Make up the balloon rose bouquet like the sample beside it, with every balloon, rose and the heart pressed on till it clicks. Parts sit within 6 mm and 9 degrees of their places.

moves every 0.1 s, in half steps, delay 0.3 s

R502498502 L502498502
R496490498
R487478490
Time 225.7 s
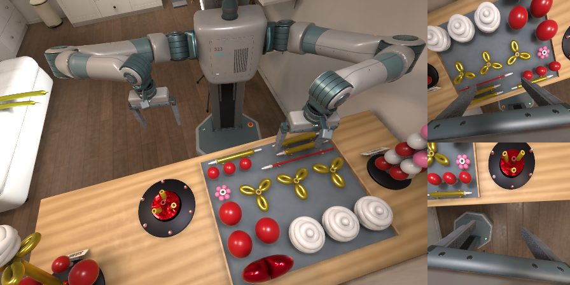C559 R435663372500600500400500492129e358609406 L561658339500600500400500492128e630604387

R476464479492498499500
R469456468482494498500
R466452464470490497500
R466450460464488494500
R470450460458488493500
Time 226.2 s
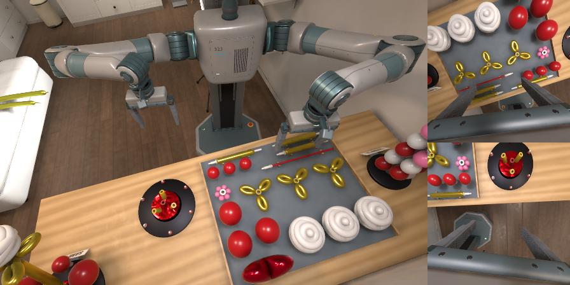C559 R433660371500600499400500492129e358608407 L561658339500600500400500492128e630604387

R470452460458488493500
R472452463456486495500
R472452463458486495500
R475456469464488496500
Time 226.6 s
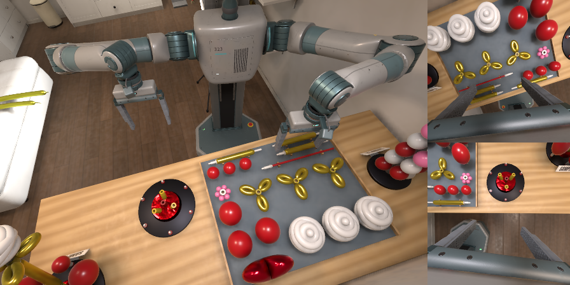C559 R428652364504598481401502486129e353611415 L561658339500600500400500492128e630604387

R481464476472492495500
R490478485482494496500
hold
hold
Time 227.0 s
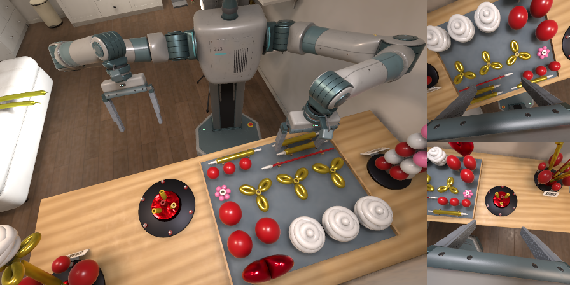C559 R422644357510590457403500477129e348616426 L561658339500600500400500492128e630604387

R502496502
hold
hold
hold
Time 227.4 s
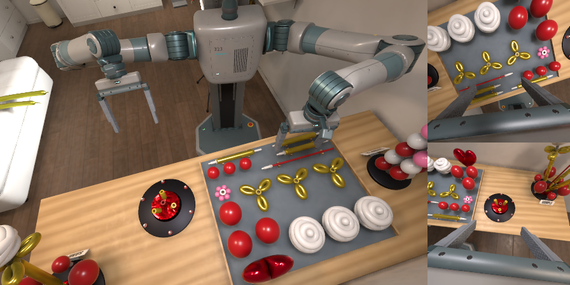C559 R421642355513587452403500475129e347617428 L561658339500600500400500492128e630604387

hold
R506498505
hold
hold
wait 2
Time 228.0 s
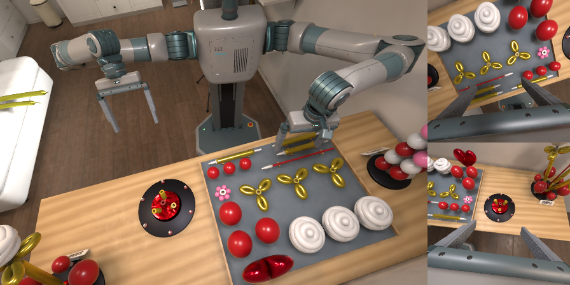C559 R421642355513587452403500475129e347617428 L561658339500600500400500492128e630604387

hold
L497500506500498502500
L491500509502496504500
L482502514503494508500
L474502519507490513500e502502500
L465502526508486517500e504500502
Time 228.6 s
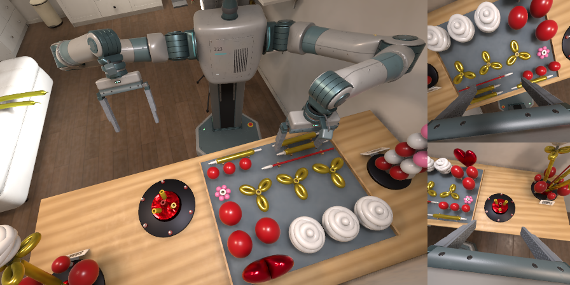C559 R422642355513587452403500475129e347617428 L560658339499600500400499492128e630604387

L458500534512482519500e502498502
L449498541515478524500e506502505
L441494546519476526500e506506503
R502496502 L432488549523470531500e508504505
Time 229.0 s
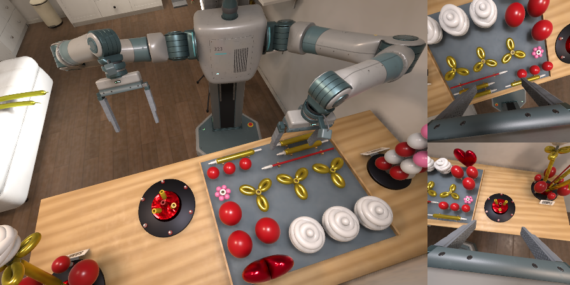C559 R422642355513587452403500475129e347617428 L555658342492600504401493486128e630604387

L426482554527466531500e509504505
L421476560532462534500e511504507
L416468563536458534500e511504507
L414458565544454535500e515506510
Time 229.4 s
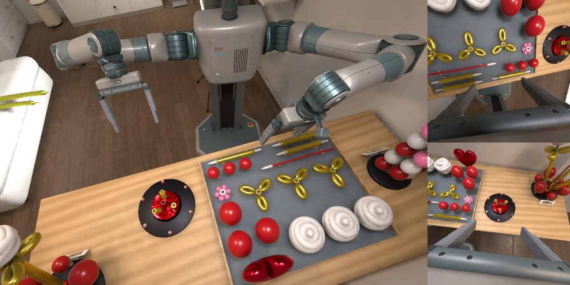C559 R421642355513587452403500475129e347617428 L543657350473595513408479466128e632604388

L412448565550450536500e511506507
L412436565558448537500e515506510
L413424559566444536500e515508510
L416414551575440535500e517508512
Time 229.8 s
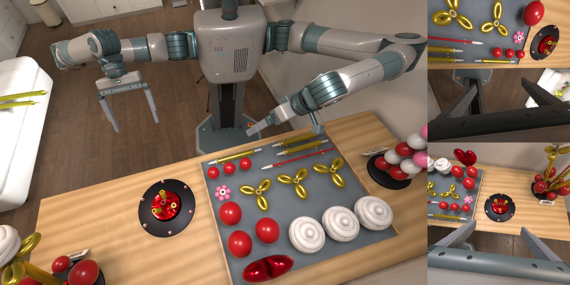C559 R421641355513587452403500475129e347617428 L531652359454585523423474442128e633604389

L421404541583438531500e513508510
L426398530589438530500e517508512
L434392517598438527500e517508512
L444392500606438526500e519512512
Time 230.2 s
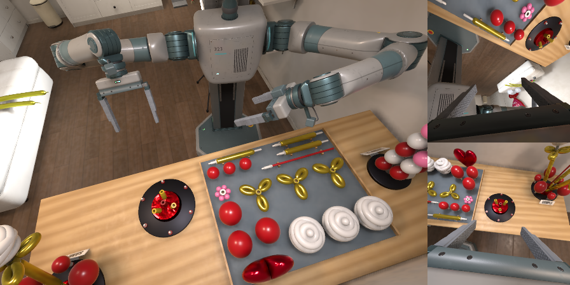C559 R421642355513587452403500475129e347617428 L514638370426559533456494411128e636605392

L454396483612440525500e519514512
L466404464618440523500e517514512
L478416447624442522500e519512514
L489432434631444521500e517510514
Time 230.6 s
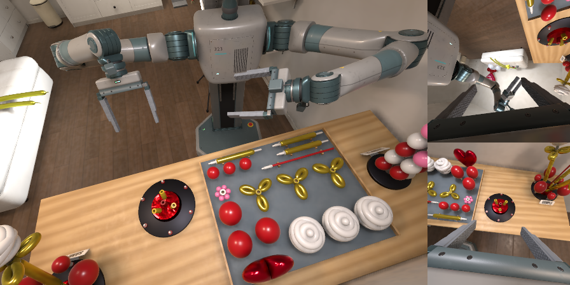C559 R421641355513587452403500475129e347617428 L503620370408528528487545412128e639605394

L499452421635446519500
L506472410637446519500
L511492399635444519500
L510512392629444516500
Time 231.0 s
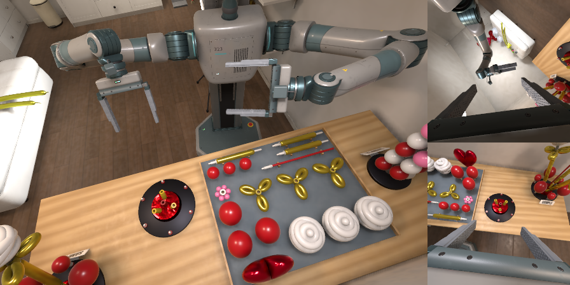C559 R422641355513587452403500475129e347617428 L500608360400503506501594465128e642606397

L508528390615444513500
L504538396602446507500
L502548406588446504500e469494472
L503558420581448499500e463494468
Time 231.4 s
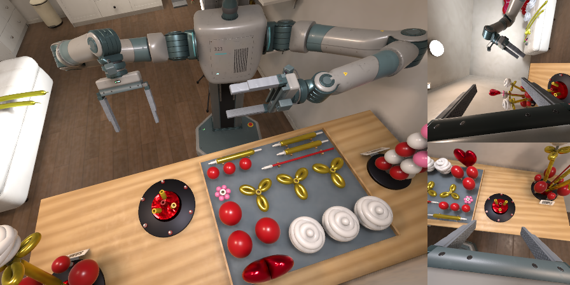C559 R422641355512587452403500475129e347617428 L501608342404501474490591539128e643606398

L505568436577450495500e462496466
L511578453573452492500e459492467
L515584474572454488500e459492467
L519590492570456486500e461492469
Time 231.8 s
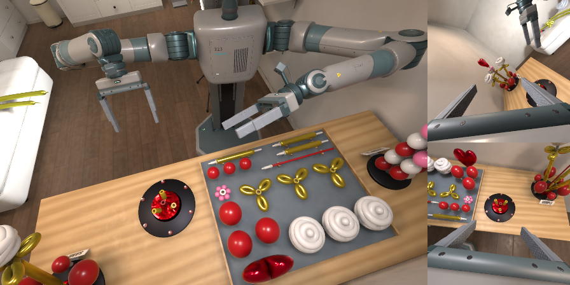C559 R421642355512587452403500475129e347617428 L501616328414516452473565571128e639605394

L523588509568458483500e461490471
L527588525565460481500e461490473
L532582538561464481500e464490478
L533576550557466478500e464490478
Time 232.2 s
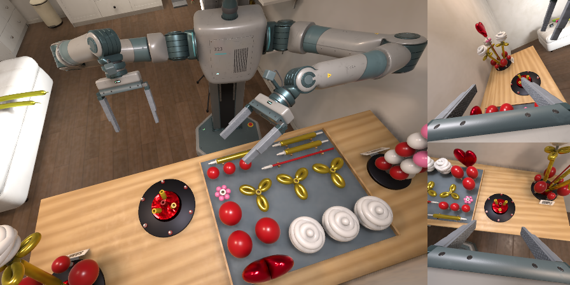C559 R421641355512587452403500475129e347617428 L504631323430544444456534583128e632604389

L536568560555468476500e464494478
L537560567551470474500e462492478
L538554571547474473500e466494480
L538544573543478475500e468494482
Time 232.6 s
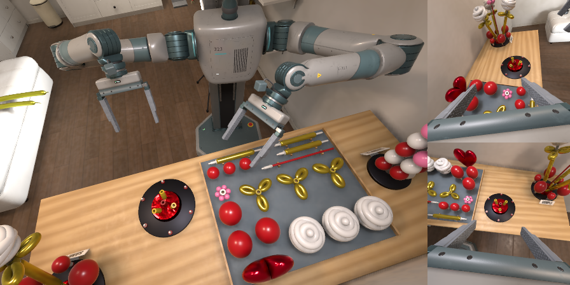C559 R422641355512587452403500475129e347617428 L509647331450573453438508578128e625602384

L538536573539480474500e470498483
L538528571535482474500e472500483
L539520567531484475500e472500485
L536514560527486477500e475498487
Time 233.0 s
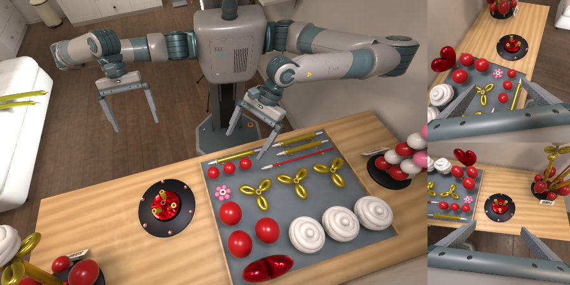C559 R421641355513587452403500475129e347617428 L514654341466588467429499571128e621601382

L534510556525488479500e475500487
L531506550520490480500e479498490
L527502543518492482500e481500490
L522500537514494485500e485500492
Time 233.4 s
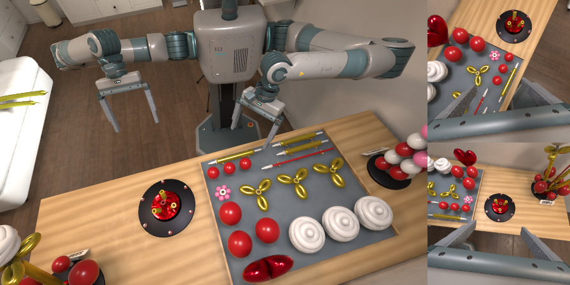C559 R421642355513587452403500475129e347617428 L521658352481596481422497563128e617601380

L519498528511496489500e491500495
L514498522509498491500e492500495
L510498515e492502495
hold
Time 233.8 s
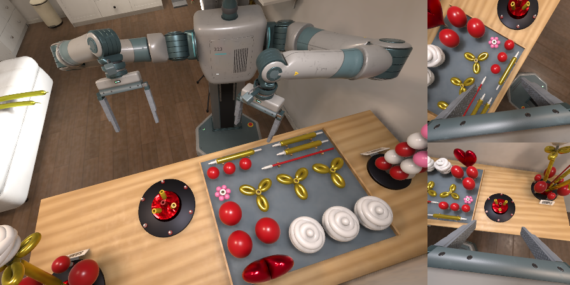C559 R421642355513587452403500475129e347617428 L525659358492599490419499559128e614601378

hold
hold
hold
hold
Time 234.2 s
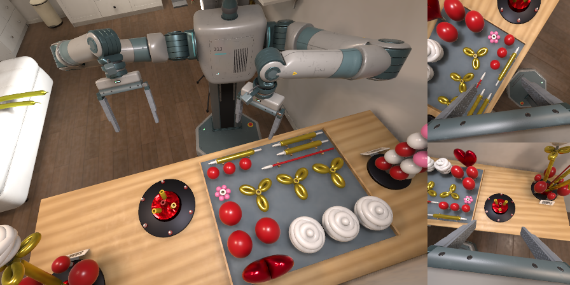C559 R421642355513587452403500475129e347617428 L526659361495600493419500559128e613600378

L504498502
L504498504
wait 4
R502490502e500488502 L502490502e500492500
R502474502e500472502 L502474502e500476500
R502452502e500454500 L502454502e498458500
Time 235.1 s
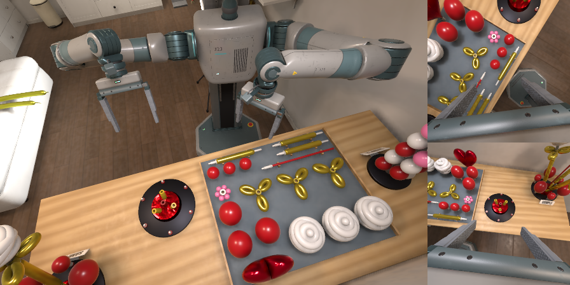C559 R421642355513587452403500475129e347617428 L526659361495600493419500559128e613600378

R504438504e502444496 L504438502e498448500
R504434504e503442494 L504436502e498446500
R502438502e502446496 L502440502e498446500
R502446502e500450498 L502448502e498452498
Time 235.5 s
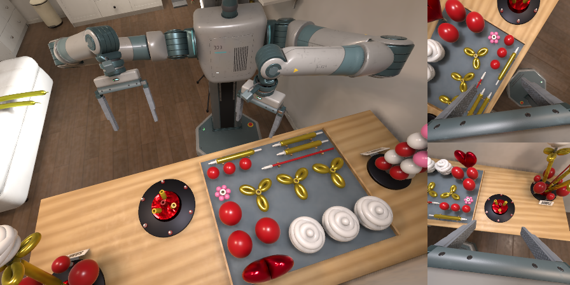C559 R421637355513587452403500475129e347611428 L526654361495600493419500559128e613594378

R502462502e498456502 L502462502e498460496
R502480502 L502480502
hold
hold
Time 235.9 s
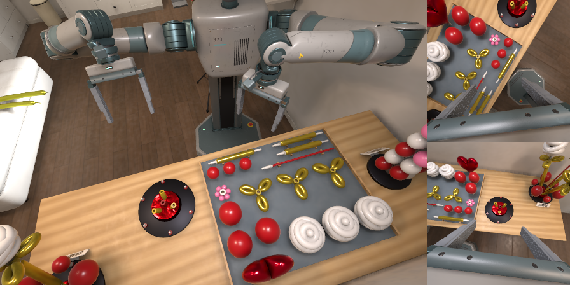C559 R421627355513587452403500475129e347602428 L526644361495600493419500559128e613586378

L502498502
hold
hold
B502497497
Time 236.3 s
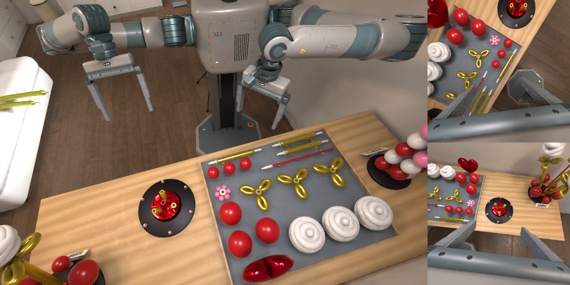C559 R421626355512587452403500475129e347601428 L526643361495600493419500559128e613585378

B507488487
B515474472
B523461458
B528452449
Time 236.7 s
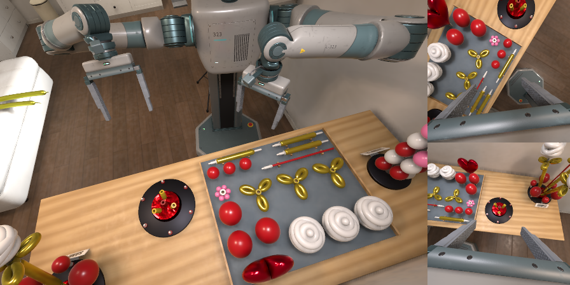C559 R421625356512587452403500476129e346601428 L526643361495600493419500559128e613584378

B529450446
B526453449
B521462458
R515490510498500502500 B514475472
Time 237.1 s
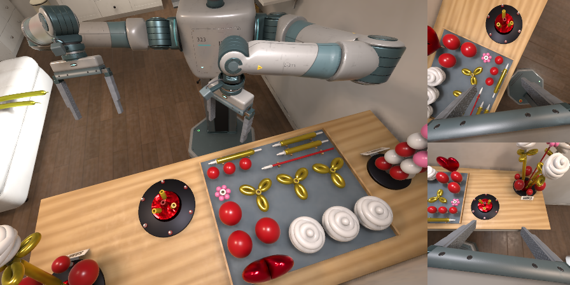C559 R390626356506587451401500488129e328601436 L494643348494600494427500568128e588585358

hold
hold
hold
hold
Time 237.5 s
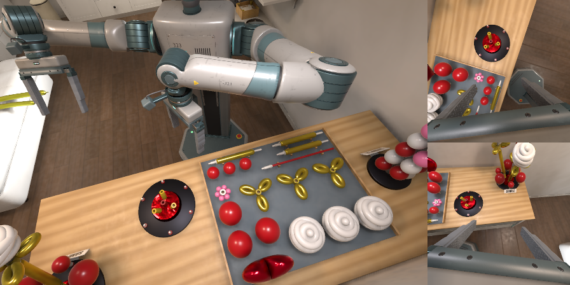C559 R363626361502587450400501498129e309600448 L466643342494600494435500576128e557584339

hold
hold
hold
hold
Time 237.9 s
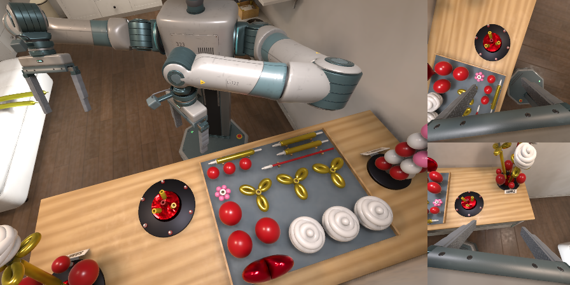C559 R366625361501587450400500498129e309600448 L469643342493600494434500575128e557584339

R508494503
hold
hold
hold
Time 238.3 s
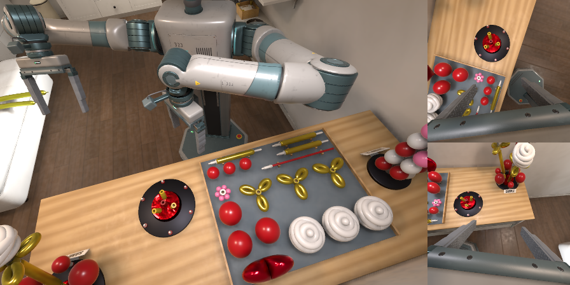C559 R364626361501587450400500498129e308601449 L468643342494600494435500576128e556584339

L502502502
L510514499
L519534496500502502460
L525558493497510506460
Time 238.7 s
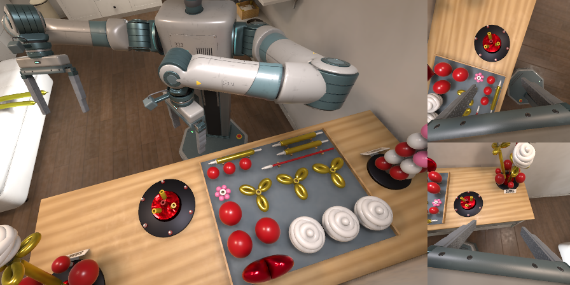C559 R364626361501587450400500498129e308601449 L468643342494600494435500576128e556584339

L527576491495520511460
L525586491492530517482
L525590491492534521500
L525592493491536523500
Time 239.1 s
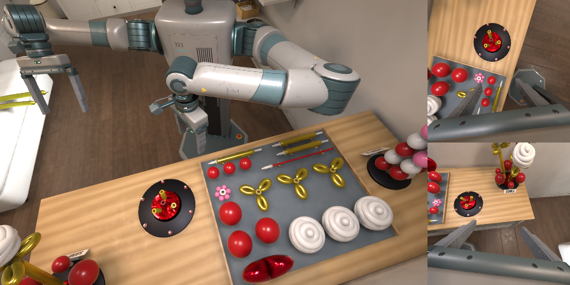C559 R364626361501587450400500498129e308601449 L470649341492599494437500577086e559588338

L523592491491538523500
L523592493491538523500e581590527
L523590491491538523500
L525590493491538523500
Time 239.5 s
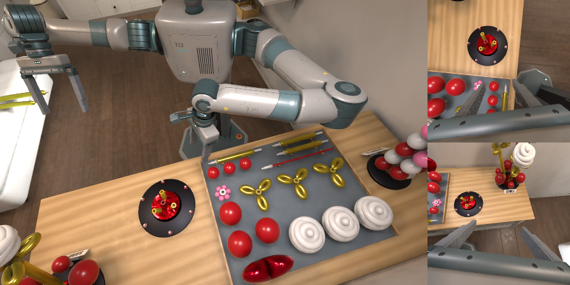C559 R364626361501587450400500498129e308601449 L474665339479597492453497588077e571603339

L525590493491538525500
L525588495491538523500
L523584494491534523500
L519570496492528519500
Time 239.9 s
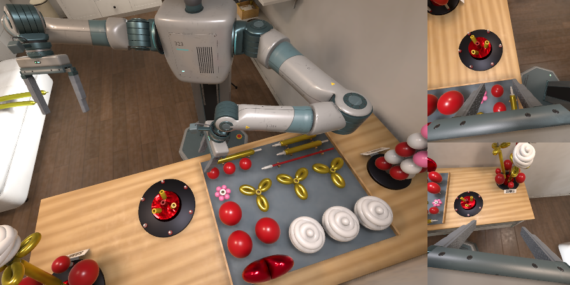C559 R364626361501587450400500498129e308600449 L478681337464593494475496597077e585618344

L515552496492522513500
L508528499
L504512500498506504500
hold
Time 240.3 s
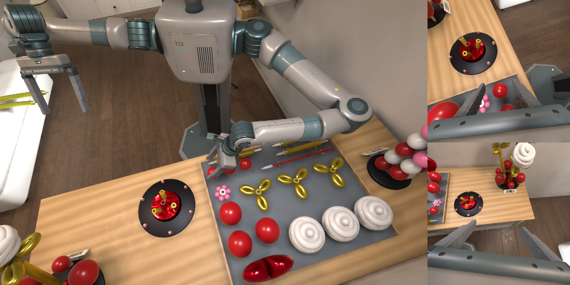C559 R365626361501587450400500498129e308600449 L481695336451587499496499600077e597632354

hold
hold
hold
hold
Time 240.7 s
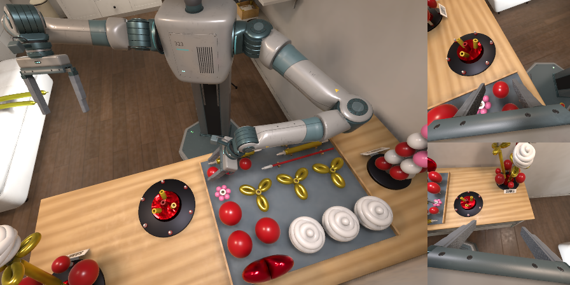C559 R365626361501587450400500498129e308600449 L482697336450587499499500600077e598633355

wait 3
L500510502
L498526504
L498550504
L500564502e490530499
L502564502
L502550502500500500500
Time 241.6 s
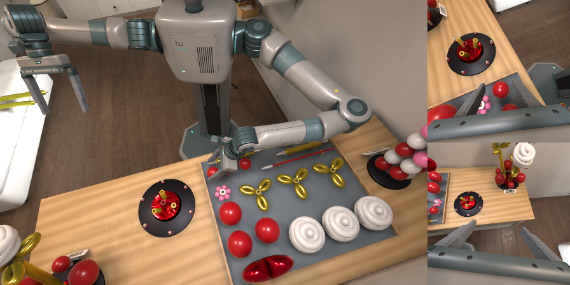C559 R365626361501587450400500498129e308600449 L481699336450587499499500600077e598634355

L502532502
L502518502
hold
hold
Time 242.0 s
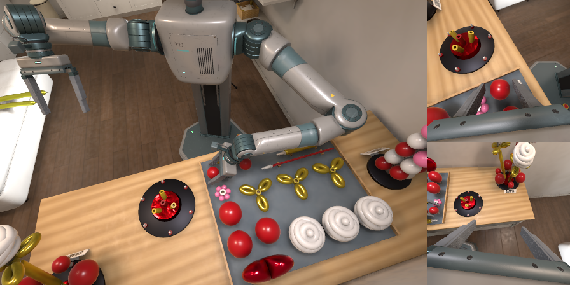C559 R365626360501587450400500498129e308601449 L481709336450587499499500600077e597639355

hold
L502498502500500500471
hold
hold
hold
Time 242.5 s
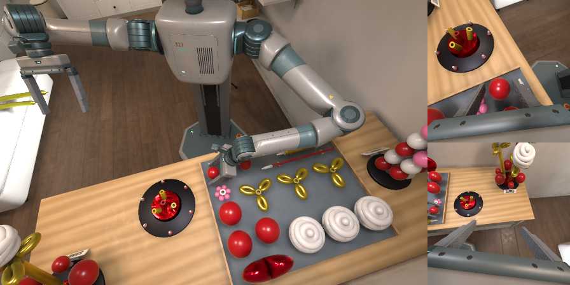C559 R365626361501587450400500498129e308601449 L481711336450587499499500600077e597640355

hold
hold
L500488500
L500470500
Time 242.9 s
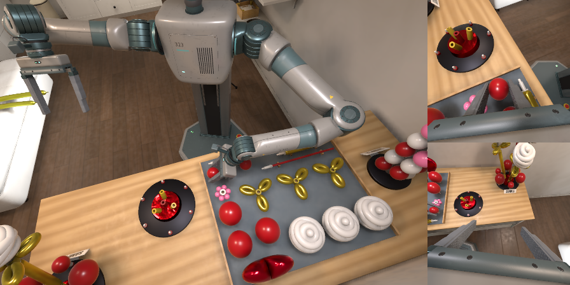C559 R365626361501587450400500498129e308601449 L481711336450587500499500600051e597640355

L498438500
L496404498
L479388488
L453392469e456446459
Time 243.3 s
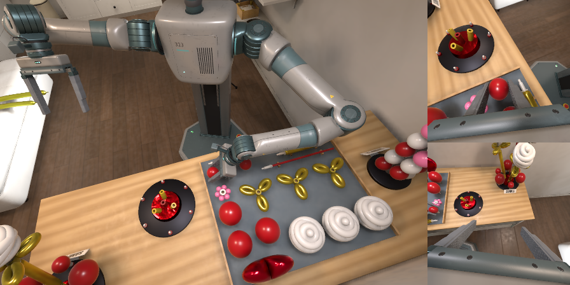C559 R365626361501587450400500498129e308601449 L481707336450587500499500600051e597638355

L425416449e422454441
L405444433
L394468424
L390484421
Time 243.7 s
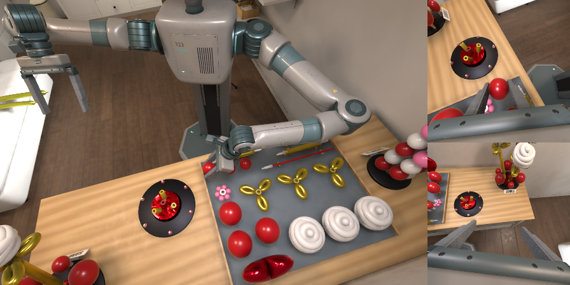C559 R365625361501587450400500498129e308601449 L475690332450587499499500600051e592629349

L390496421
L390502421
L390506419
L390508419e371506467
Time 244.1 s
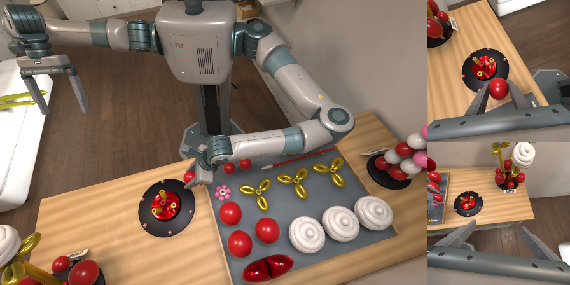C559 R364626360501587450400500498129e308601448 L456686318450587500500499600051e573628339

L390510419e366506473
L390512419e363506481
L390518419
L392524420
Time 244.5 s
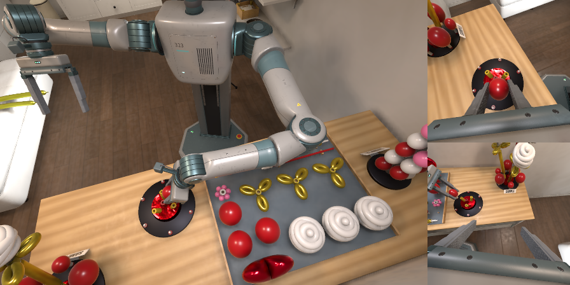C559 R364626361501587450400500498129e308601449 L437687304450587501500499600051e551629333

L400542426
L411562434
L435574450
L465574472
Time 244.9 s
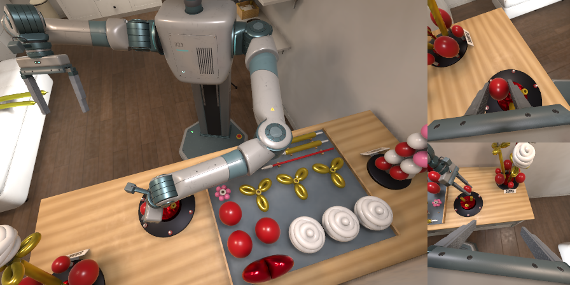C559 R364626361501587450400500498129e308600449 L421690292450587501500499600051e533630331

L491556489
L504532498
L506512501
hold
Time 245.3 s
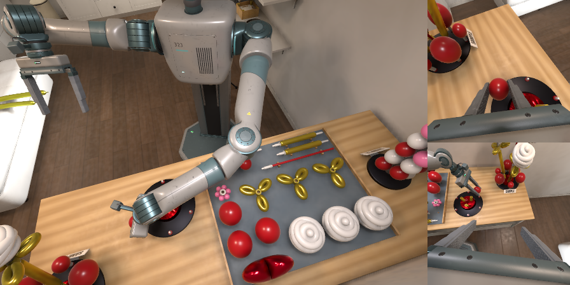C559 R364626361501587450400500498129e308600449 L410702285450587501500499600051e513637334

hold
hold
L502498502496500500494
L502496504492500499500
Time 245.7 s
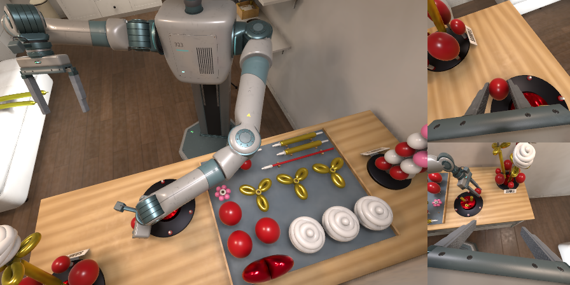C559 R365626361501587450400500498129e308600449 L410705284450587500499500600051e513639335

L504498504
L504502504e502498500
L502508502e498502504
L502512502e494504503
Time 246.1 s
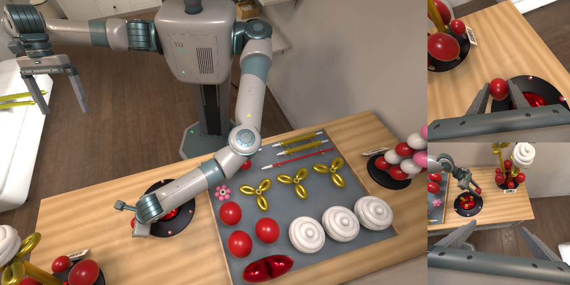C559 R364626361501587450400500498129e308600449 L410705285451587497499503600049e514639334

L502516502
L502520502
L502530500
L504542500
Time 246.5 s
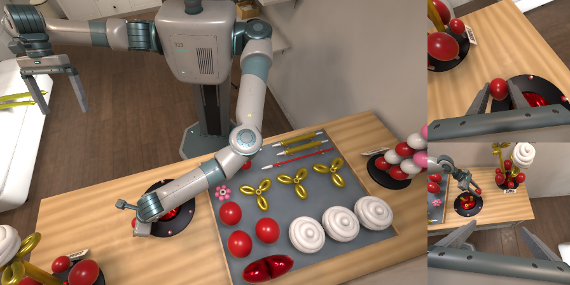C559 R364626361501587450400500498129e308601449 L410707285450587497499503600049e514639334

L502532500
hold
hold
L504522500
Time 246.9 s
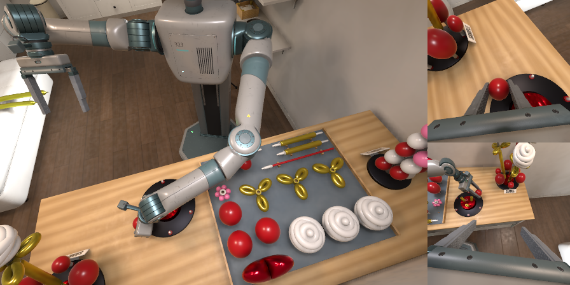C559 R365625361501587450400500498129e308600449 L410710285450586497499503600052e514641335

L504510502
L502496502
L502494502
hold
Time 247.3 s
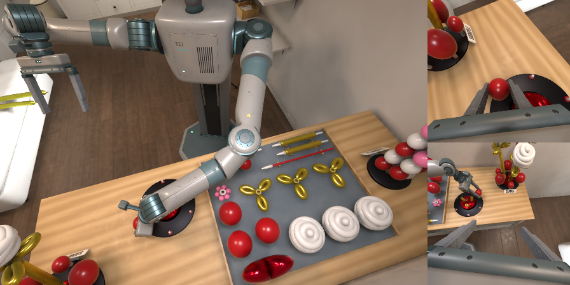C559 R365626361501587450400500498129e308601448 L410710285450586496499504600054e514642335

hold
hold
hold
L502492502500500502524
